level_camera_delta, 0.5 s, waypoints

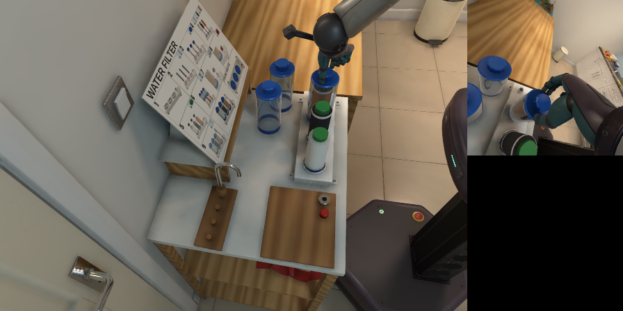R 201 643 714, 0 100 0, 42 0 91, 54, tips 15 12 124, 24 82 125, 6 81 125, -10 41 65, -22 39 59. Base. Camera 868, -8 82 57, 100 9 0

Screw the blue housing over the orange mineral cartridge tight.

R500500499500370499499t500500500m500500500r500499501l500500500 B500500500
